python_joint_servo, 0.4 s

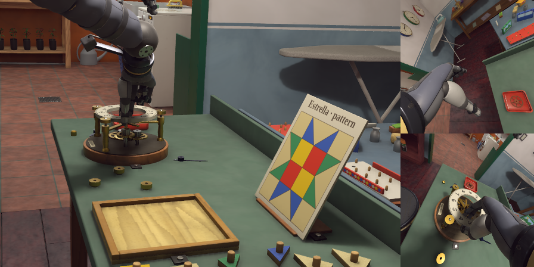R joints -51 100 27 104 132 -43 -61, 433 -357 903, -7 9 -99, 53 84 3, 19, tips 15 28 124, 23 62 126, 7 63 125, -10 43 56, -22 42 51. L joints 84 6 -61 78 43 -98 57, 631 -25 1109, 0 0 -100, -100 0 0, 96, tips 15 12 123, 21 -106 124, 4 -106 125, -13 -107 122, -28 -104 102. Torso joints 695. Base. Camera -137 -1465 1230, 55 79 -28, 83 -56 5
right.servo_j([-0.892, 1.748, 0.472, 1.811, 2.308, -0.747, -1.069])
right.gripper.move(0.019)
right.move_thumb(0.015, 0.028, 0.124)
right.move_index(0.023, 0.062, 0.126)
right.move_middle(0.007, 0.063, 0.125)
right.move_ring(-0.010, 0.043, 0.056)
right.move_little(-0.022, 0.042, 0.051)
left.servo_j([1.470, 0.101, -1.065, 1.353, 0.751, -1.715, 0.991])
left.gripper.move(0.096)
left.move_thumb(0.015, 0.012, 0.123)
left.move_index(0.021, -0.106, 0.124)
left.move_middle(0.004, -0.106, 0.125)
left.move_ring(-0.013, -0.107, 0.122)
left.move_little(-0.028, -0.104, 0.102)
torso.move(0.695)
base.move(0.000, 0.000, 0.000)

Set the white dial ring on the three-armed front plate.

right.servo_j([-0.902, 1.751, 0.473, 1.809, 2.313, -0.739, -1.079])
right.gripper.move(0.004)
right.move_thumb(0.018, 0.056, 0.114)
right.move_index(0.022, 0.047, 0.121)
right.move_middle(0.006, 0.050, 0.119)
right.move_ring(-0.010, 0.044, 0.056)
